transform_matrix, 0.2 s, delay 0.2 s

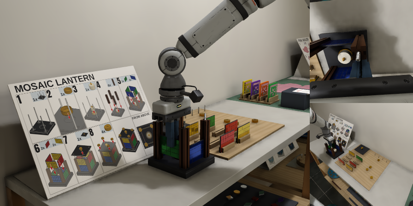R 587 341 85, 0 0 -100, 14 99 0, 3. Camera 119 1107 423, 55 -80 -24, -83 -56 -2
matrix: -0.989 0.145 0.002 0.587 0.145 0.989 0.002 0.341 -0.002 0.002 -1.000 0.085; gripper: 0.003

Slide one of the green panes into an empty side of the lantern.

matrix: -0.989 0.145 0.002 0.586 0.145 0.989 0.001 0.341 -0.001 0.001 -1.000 0.065; gripper: 0.000
